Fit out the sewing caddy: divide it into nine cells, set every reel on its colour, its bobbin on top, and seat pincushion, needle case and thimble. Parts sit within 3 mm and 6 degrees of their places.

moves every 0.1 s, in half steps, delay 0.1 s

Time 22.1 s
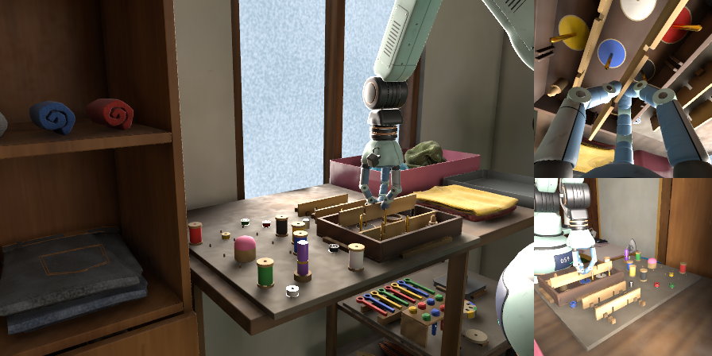C513 R565572490501600497446503584000t500490646i506505645m496505645e583437446

R500510500
R500510500
R500512500
R500510500
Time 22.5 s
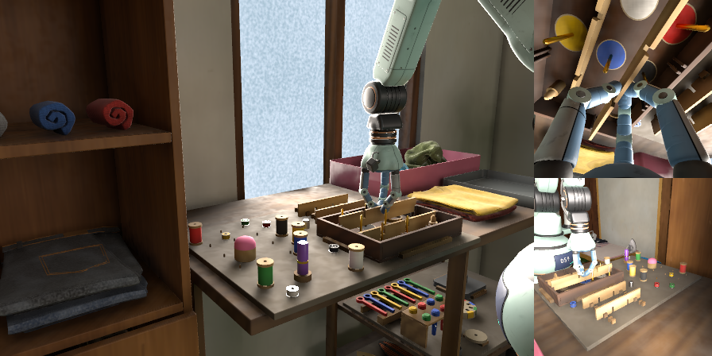C513 R565574490502600498446503584000t500490646i506505645m496505645e582438447

R500510500
R500510500
R500512500
R500510500
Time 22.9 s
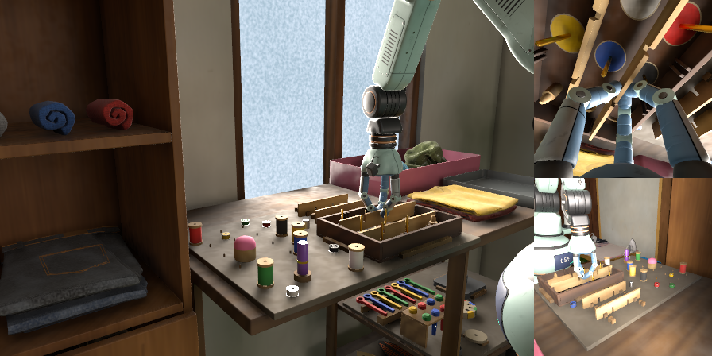C513 R565577490501600498446503584000t500490646i506505645m496505645e581440448

R500510500
R500510500
R500508500
hold
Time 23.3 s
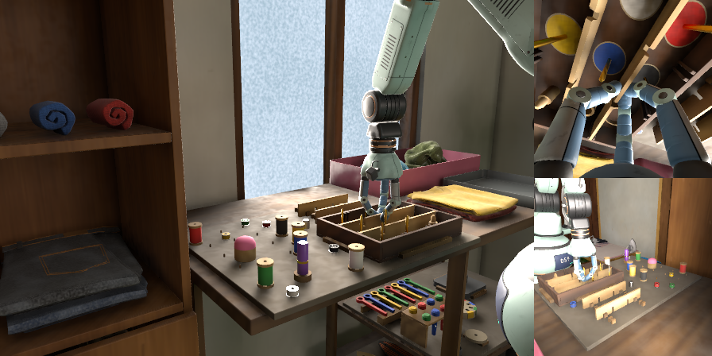C513 R565579490501600498446503584000t500490646i506505645m496505645e580441450

hold
Rt500520488i479487483m521486482
Rt500507496i492495495m508495495
Rt500499500i501500500m499500500
Rt500497500i503501500m498501500
Rt500495500i504502500m496502500
Rt500493500i507503501m492503500
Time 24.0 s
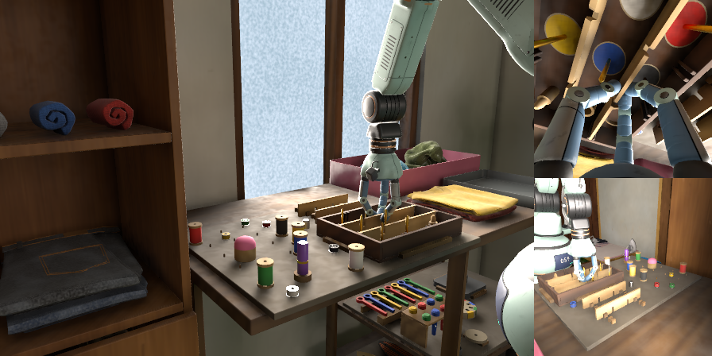C513 R565579490501600498446503584005t500488647i508506645m494507646e580441450

Ri508503501m490503500
Rt500497500i506502501
R500496500i503501501m496501501
R500472500m499500501
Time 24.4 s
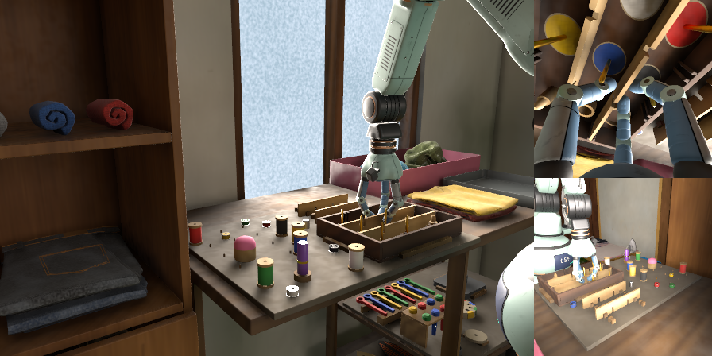C513 R565579490501600498446503584020t500481647i515509646m485509646e580441450

R499444502
R491414511502500501500
R479404527
R458436556502500501500
